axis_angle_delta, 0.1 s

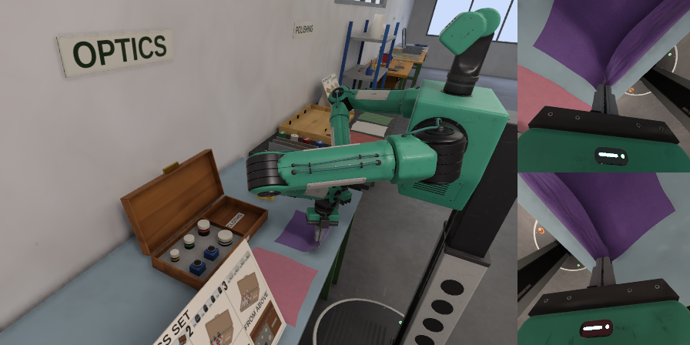R 331 -79 68, 1 1 -100, 88 -47 0, 1. L 334 113 68, 0 0 -100, -88 -47 0, 2. Base. Camera 155 1039 829, 38 -79 -48, -88 -46 6

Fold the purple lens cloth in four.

right position: 0.9 0.0 0.2; rotation: 0.00 -1.00 0.00 1.4; gripper: 0.0
left position: 0.7 0.1 0.2; rotation: 0.00 -1.00 0.00 1.4; gripper: 0.0
base: 0.0 0.0 0.0
